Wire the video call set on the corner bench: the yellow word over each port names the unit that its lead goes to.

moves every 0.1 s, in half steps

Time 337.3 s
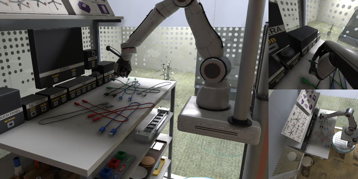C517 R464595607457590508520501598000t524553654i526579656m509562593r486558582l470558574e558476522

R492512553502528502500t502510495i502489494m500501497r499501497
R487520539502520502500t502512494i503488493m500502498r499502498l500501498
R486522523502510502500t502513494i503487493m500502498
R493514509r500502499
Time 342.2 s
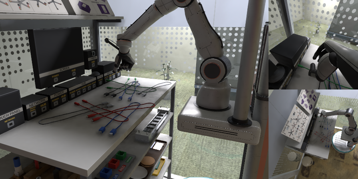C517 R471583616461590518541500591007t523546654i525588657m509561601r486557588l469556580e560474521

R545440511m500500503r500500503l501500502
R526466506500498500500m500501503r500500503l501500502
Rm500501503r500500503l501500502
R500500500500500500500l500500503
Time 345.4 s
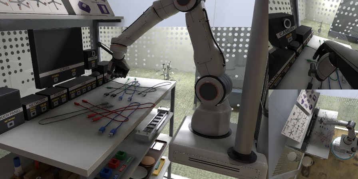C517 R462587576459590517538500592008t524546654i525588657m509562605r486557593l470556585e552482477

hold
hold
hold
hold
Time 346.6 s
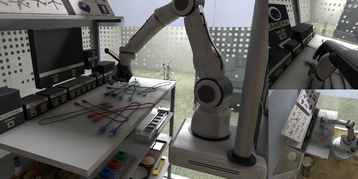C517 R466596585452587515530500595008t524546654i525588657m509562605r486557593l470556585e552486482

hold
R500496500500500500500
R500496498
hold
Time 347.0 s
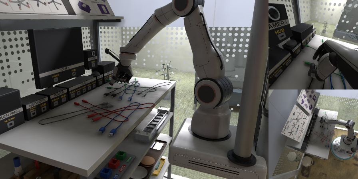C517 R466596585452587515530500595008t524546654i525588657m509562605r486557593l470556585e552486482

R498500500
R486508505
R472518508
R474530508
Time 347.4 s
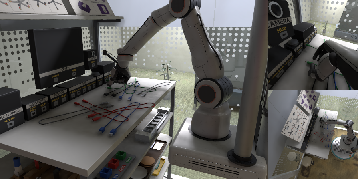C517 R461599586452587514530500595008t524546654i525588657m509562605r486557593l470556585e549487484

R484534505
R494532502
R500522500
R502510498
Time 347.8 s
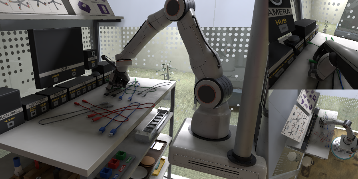C517 R460605587452587515530500595007t524546654i525588657m509562605r486557593l470556585e545490488

hold
hold
Rt500502500i500497500
Rt500504500i500495500
hold
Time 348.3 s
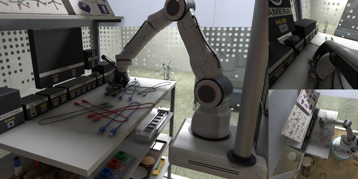C517 R460605587452587515530500595006t524547654i525586656m509562605r486557593l470556585e545490488

Rt500503500i501495500
Rt500502500i501495500
Rt499502500
Rt499503500i500496500
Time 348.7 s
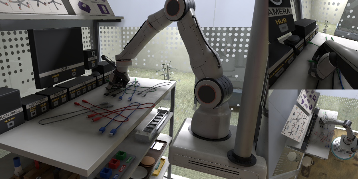C517 R460605587452587515530500595000t525550654i526580656m509562605r486557593l470556585e545490487

Rt500501500i500498499
Rt500506497i501493496m500500497r500501497l500500497
Rt501512494i502489493m500499495r500500496l501500496
R502500500t501513494i502488493r500500496
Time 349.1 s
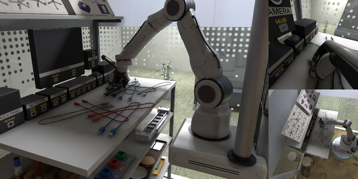C517 R460605587452587515530500595000t525552653i526578656m509562603r486557592l470556583e545490488

R502488500t501513495i502487494m500500495r500500496l501501496
R502472502500502500500m500500495r500500496
R497454512502508500500t501509496i502491496r500501496l501501497
R492450523502514500500t500505498i501495498m500500496r500501496l500501497
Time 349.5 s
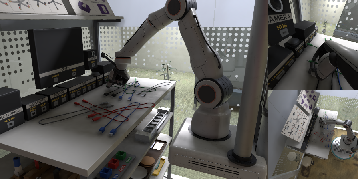C517 R460600588453587516533500595000t525552654i526577656m510561596r486557586l470557578e546489486

R481472537500520500500t500506497i501494497m500500496r500501496l500501497
R473498546500522500500t501508497i501493496m500500496r499501496l500501497
R475518538500516500500t501509496i502492495m500501496l500501497
R481522521t501511495i502490494r499502498
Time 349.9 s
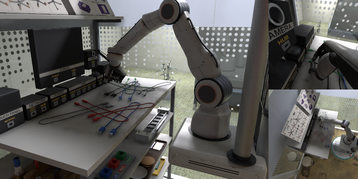C517 R455598597456587522545500589000t525552654i526577656m510562591r486558581l470558574e539494491

R491512509t501512494i502489493m500502498r500502498l500501498
R498502502t501511495i502490494
Rt501506497i501494497m500501499r500502498
Rt501505497i501495497
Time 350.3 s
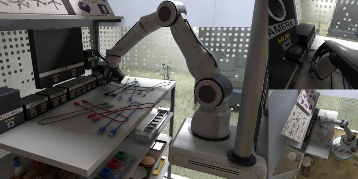C517 R454600598456587523545500589000t525552654i526577656m510564589r486560579l469559572e537496492

hold
R498498502497498492500
R494498506495496484500
R490498505495496488500t500506497
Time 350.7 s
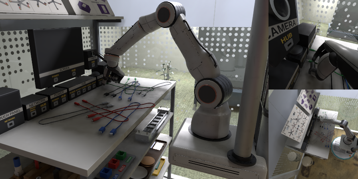C517 R453600599460589520544499590000t525552654i526577656m510564589r486561579l469559572e536497493

R492498503t500506498
R492496503
R490498503
R492498503
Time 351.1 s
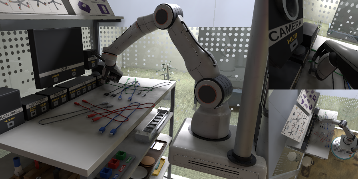C517 R451600600462590519544500590000t524552654i526578656m510564589r486561579l469559572e534498494

Rt501506497i501494497
Rt502508496i502493496r499500500
Rt502509496i502491495
Rt502513494i502488493m500500501r500500501l500500501
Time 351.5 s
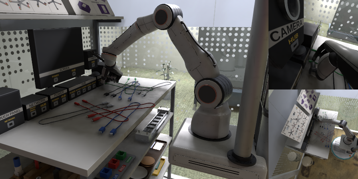C517 R451600600462590519544500590000t524552654i527578656m510564589r485561579l469559572e534499495

R492496501500504500500t504521489i504480487m500500502
R486498501500508502500t505527485i506475483m500500501
R486500503505510512500
R490504503507510518500t505528484i506474482
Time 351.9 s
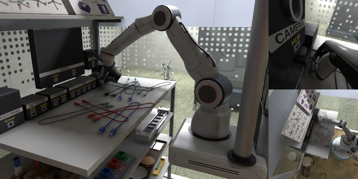C517 R449601600460589522548500588000t523553654i526578656m510564590r486561580l468560573e533500495

R490496503502506504500m500500499r500501499
R488492505495502486500l501500499
R486492505493500486500
R486492505495500492500
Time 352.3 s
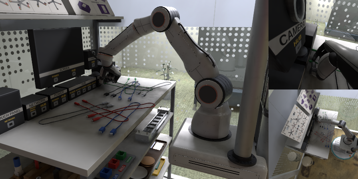C517 R449600600463590522550500586000t522553654i526578657m510564589r486561579l469560572e531501495

R488496505500500498500
R488496505502500502500
R488496505
R488496505
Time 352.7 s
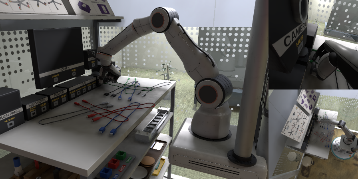C517 R448600601464591522551500586000t521553654i526578657m510564589r486561579l469560572e530502496

hold
hold
hold
R496498500t504514493i503485492
R500500500t500500501i500499500
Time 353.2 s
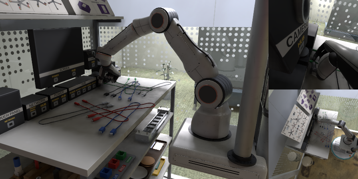C517 R447600601463590522551500586000t521553654i526578657m510564589r486561579l469560572e530502496

Rt500499500i500501500
R502498498t500498500i500502500
R508486495t500498500i500502500
R517470489t500497500i499503500
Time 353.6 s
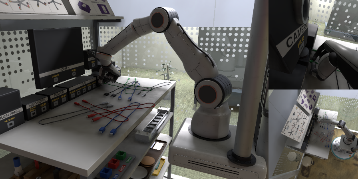C517 R448599601463590522551500586000t521551654i526580657m510564589r486561579l469560572e531501495

R536462471500498502500t502493500i499508500m500499506r500498505l501498504
R545466451500496502500t503495500m499499508l500498504
R527478426500494502500m499499508r500497509l501497508
R499488406500492502500m499500508r499499506l500499505
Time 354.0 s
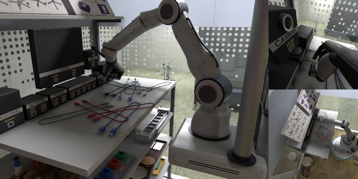C517 R454593591461590521548500588008t523546654i525588657m509562597r486559585l469557577e539492487

R485494395502492502500m500500503r499500505l500500504
R481496393500490502500t501500501m500500503r500500503l500500502
R479496395500490502500m500500503r500500503l501500502
R479496397500488502500m500499505l501500502
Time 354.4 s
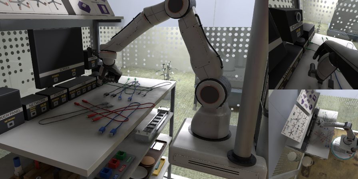C517 R451592571459589520543499590009t524545655i525588657m509562601r486558591l469556581e544487477

R479496395498488502500m500500503r500499502l501500502
R479496395498488504500m500500502
R479496395500490504500r500499502l501499501
R479500397500490502500
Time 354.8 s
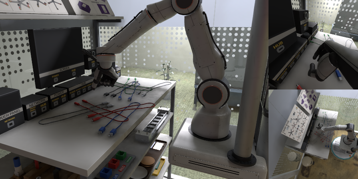C517 R445591546455587518536499593008t524545655i525589657m509561605r486557593l470556584e548484469

R479508401498490502500l500499501
R482518411498492502500
R485522427498494502500
R488520447498494502500
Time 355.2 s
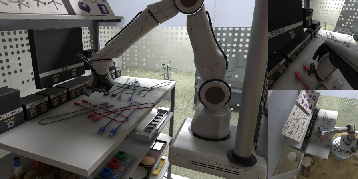C517 R441594527453587516531499595008t524545655i525589657m509561605r486557594l469555585e548484464

R494512472
R499504492
hold
hold
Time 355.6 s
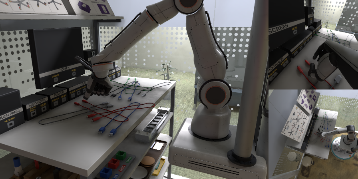C517 R440596524452586515529500596008t524545655i525589657m509561605r486557594l469555585e548484464

R484508505
R468520508500502500500
R470534508
R480538505500502500500
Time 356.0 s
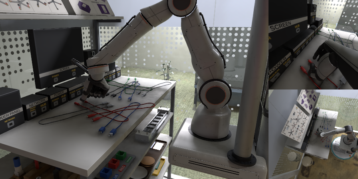C517 R435600525453587515530500595008t524545655i525589657m509561605r486557594l469555585e541487465

R492532503
R498524500
R502512500
hold
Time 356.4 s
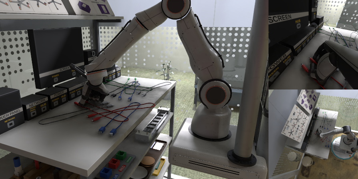C517 R433605526452586515530500595008t525546654i525588656m509561605r486557594l469555585e537488466

hold
Rt499504500i500495500
hold
Ri500495500
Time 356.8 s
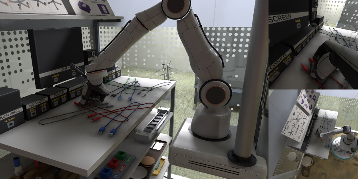C517 R433605525452586515530500595004t525548654i525584656m509561605r486557594l469555585e537488466

Ri500496500
Rt499503501i500496501
Ri500496500
Rt499501499i500498499r500500499
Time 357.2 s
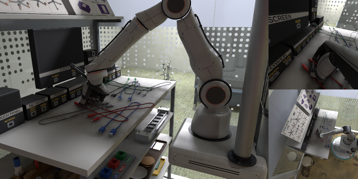C517 R433605525452586515530500595001t525549655i526581657m509561605r486557594l469555585e537488466

Rt500508497i501492496m500500497r500500496l501501497
Rt501513494i503487493m500500495l501501496
Rt501514494i503487493r500500496
R504498502i502488494m500500495r500500496l501501496
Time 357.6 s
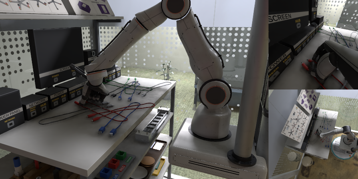C517 R433605525452586515530500595000t526552653i527579655m509561601r486557590l470556581e537489466

R504484502m500500496r500500496
R498464506t501513495m500500496r500501496l501501497
R491446515500496500500t501509497i502491496m500500496r500501496l500501497
R480456527500494500500t501505498i501495498m500500496r500501496l500501497
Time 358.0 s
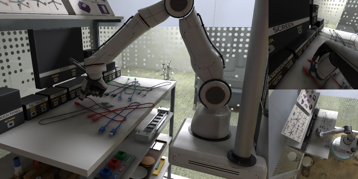C517 R432597528452587515529500596000t525552654i526579656m509562594r486558584l470558576e540487466

R465484541500492500500m500500496r500501496l500501497
R461510541500494500500t501506498i501494497m500501496r500501497l500501497
R470522528r499501497
R483518513t500508497i501492496m500502498r499502498l500501498
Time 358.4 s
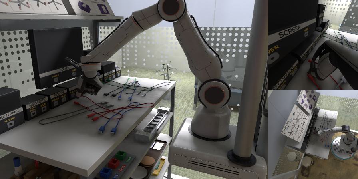C517 R424600535452587512526500597000t525552654i526579656m509563590r486559580l469559573e535490469

Rt501509496i502491495
R500498500t501505497i501494497m500501499r500502499
Rt501505498
hold
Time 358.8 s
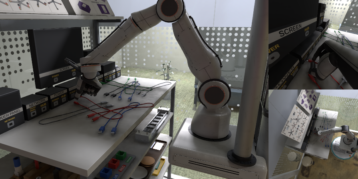C517 R424600535452587513526500597000t524552654i526579656m509564589r486561579l469560572e534491470

hold
R500498500500508500500
R498498502498520496500
R494500502498524494500t501506497
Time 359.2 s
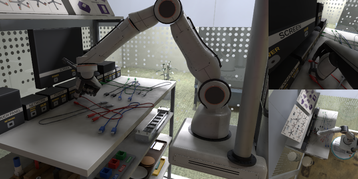C517 R423600535454587516533500595000t524552654i526579656m509564589r486561579l469560572e531492470

R494500502498524494500t501508496i501493496
R494500500500516498500t501509496i502491496
R494498502500506500500t501511495i502490495
R494498504t501512494i502488494
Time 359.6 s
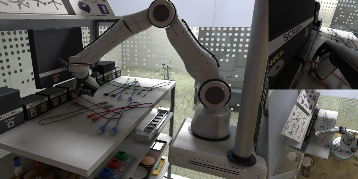C517 R422600536458588520544500590000t524552654i526578656m509564589r486561579l469560572e526496470

R492498507t501509496i501492496
Rt501505497i501495497
Rt501507497i501493496
Rt502509496i502492495
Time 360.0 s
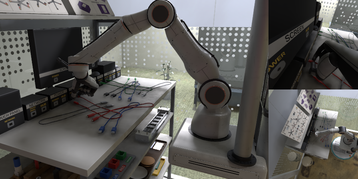C517 R421601536458589520544500590000t524552654i526579656m509564589r486561579l469560572e525496470

Rt502510496i502490495
Rt503513494i503487493m500500501
R496496500500504500500t504522489i504480488r500500501l501499501
R492496503500508500500t504527485i505475483
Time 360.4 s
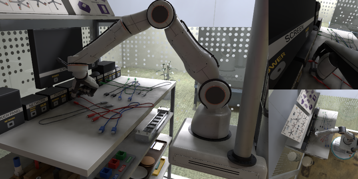C517 R421601536459589521546500589000t524553654i527579656m509564590r486561580l469559572e525496470

R488498503502508506500
R488500503505508512500t506528484i506473482r499501499l500501500
R490496505502506504500t506528484m500500499
R488492507497502492500
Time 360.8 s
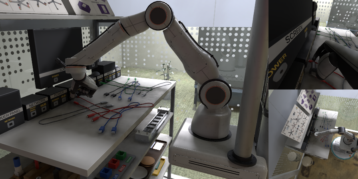C517 R420601537457587525550501586000t523553654i526579657m509564589r485561580l469560573e523498470

R486490507493500486500
R488490507493500486500
R488494507498500498500
R490500507505498508500
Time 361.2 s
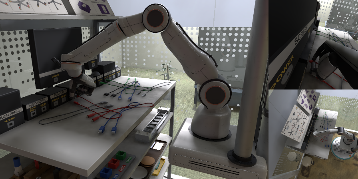C517 R419600537463590522551500586000t521553654i526579657m509564589r485561580l469560572e521500471

R490500507505498510500
R488498507
hold
hold
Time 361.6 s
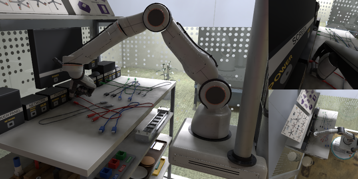C517 R419600537460589523550500586000t521553654i526579657m509564589r485561580l469560572e521499470

hold
R496498502t504516492i503484491
R500500500t500502499i500498499
Rt500499500i500501500
R502498498t500498500i500502500
R508484495t501497500i500502500
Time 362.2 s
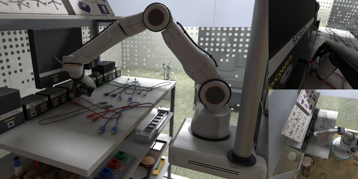C517 R419600537460589523550500586000t521552654i526581657m509564589r485561580l469560572e521499470

R519470491500502500500t500497500i499502500
R540462473500508502500t501493500i499508499m500499505r500499502l500499502
R553468452502516502500t502495501i499507500m500498510r500497508l501497507
R539482427502524502500m500498512r500498505l501498505
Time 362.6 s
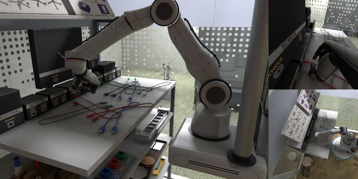C517 R427593529460588527557500582008t523545654i525588657m509562596r485559585l469557577e528494467

R518498415504530502500t502499500m500500509r501496506l501498507
R505512425504524502500t501500500i500499500m500500506r501497505l500500504
R502520446502516502500
R502514472m500500503r500500503l501500502
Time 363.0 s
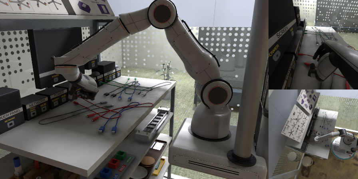C517 R428595516463586535569500573009t524545655i525588657m509561604r486556590l469557582e524496461

Rr500501502
Rr500501502
Rr499501502l500499501
R500500504l500499501
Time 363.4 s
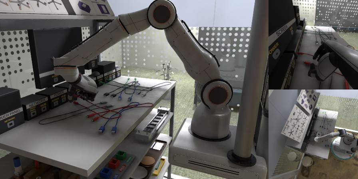C517 R428596515464586535569500572009t524545655i525588657m509562605r486557593l470556583e523497460

R489506515
R480516523l501500501
R481530521
R489536515
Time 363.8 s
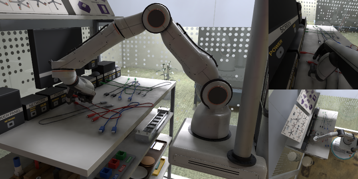C517 R424601519464587535569500572009t524545655i525588657m509562605r486557594l470556585e519500462

R495532508
R500522504
R504512500
hold
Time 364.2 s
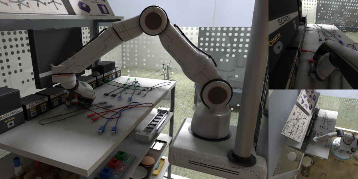C517 R423605520464586535569500572008t525545654i525588656m509562605r486557594l470556585e517502462

hold
Rt500504500i501495500
hold
Ri500495500
Rt499503500i500495500
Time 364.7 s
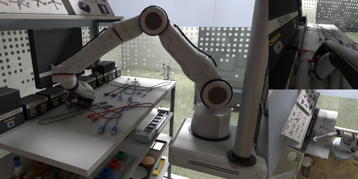C517 R423605520463586535569500572002t526548654i526582656m509562605r486557594l470556585e517502462

hold
Rt499503500i501496500
Rt499503500i500501500
Rt499503499i500496498m500500498r500500499l500500499
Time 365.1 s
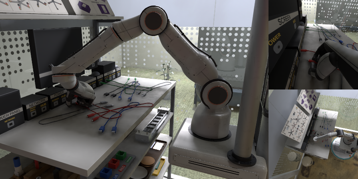C517 R423605520463586535569500572000t526550654i526580656m509562605r486557594l470556585e517502462

Rt500509496i501491495m500500495r500500496l500500496
Rt501513494i503486493l501500496
R504492502m500500495r500500496l501501496
R502476502t500513495i502487494m500500495r500500496l501501496
